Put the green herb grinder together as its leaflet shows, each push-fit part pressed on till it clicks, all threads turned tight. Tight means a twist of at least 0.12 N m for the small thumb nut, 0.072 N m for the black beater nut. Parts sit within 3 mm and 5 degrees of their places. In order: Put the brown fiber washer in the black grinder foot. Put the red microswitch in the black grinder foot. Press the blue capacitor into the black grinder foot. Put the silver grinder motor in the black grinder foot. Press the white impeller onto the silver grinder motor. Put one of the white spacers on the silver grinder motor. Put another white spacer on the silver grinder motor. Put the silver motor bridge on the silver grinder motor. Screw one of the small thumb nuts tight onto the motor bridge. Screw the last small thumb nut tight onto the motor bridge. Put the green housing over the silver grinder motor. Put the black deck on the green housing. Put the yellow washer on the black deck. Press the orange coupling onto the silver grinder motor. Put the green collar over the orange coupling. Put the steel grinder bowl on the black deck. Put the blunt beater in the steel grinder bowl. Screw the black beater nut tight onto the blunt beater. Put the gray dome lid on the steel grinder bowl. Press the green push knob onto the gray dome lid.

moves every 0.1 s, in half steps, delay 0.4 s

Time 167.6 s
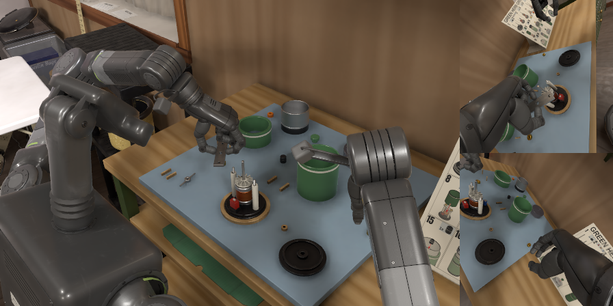C536 R544638398499600500534500594014t515532624i524561626m506561625r490540566l479539559e539636313 L486644454500600500400500506009t518470607i518437608m506455563r489457556l478458551e402616505

L516492491500458500500e529460471
L514494491500460500500e528460469
L510496492500464500500
L508498494500464500500
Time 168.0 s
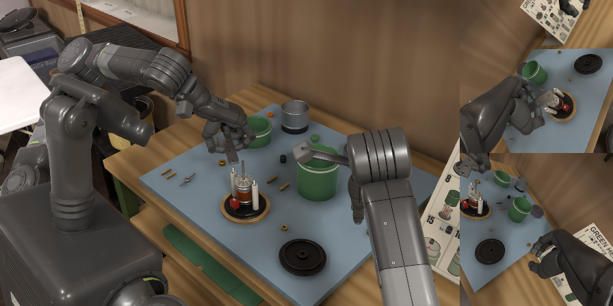C536 R544638398499600500534500594014t515532624i524561626m506561625r490540566l479539559e539636313 L490642451500600500403500477009t518470607i518437608m506455563r489457556l478458551e409608500

L506500496500468498500
L504502496500470500500
L502502496500470500500
L500506498500474500500
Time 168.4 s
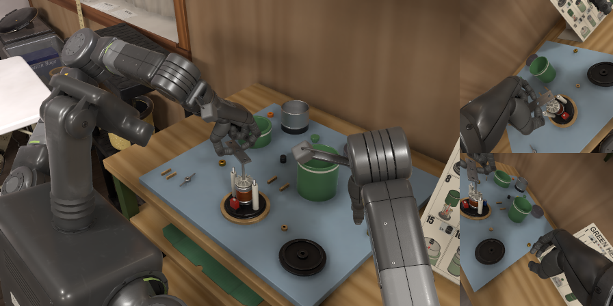C536 R544638398499600501534500594014t515532624i524561626m506561625r490540566l479539559e539636313 L493641450500600500411500455009t518470607i518437608m506455563r489457556l478458551e413602495

L498514500500482500500
L496516500500490500500
hold
L496502500500498500500
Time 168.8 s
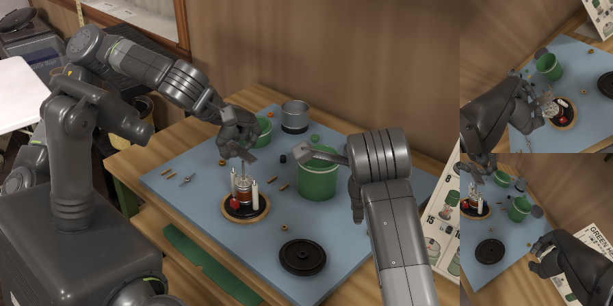C536 R544638398499600501534500594014t515532624i524561626m506561625r490540566l479539559e539636313 L494642449500600500424500435009t518470607i518437608m506455563r489457556l478458551e419598490

Lt499493496
hold
hold
hold
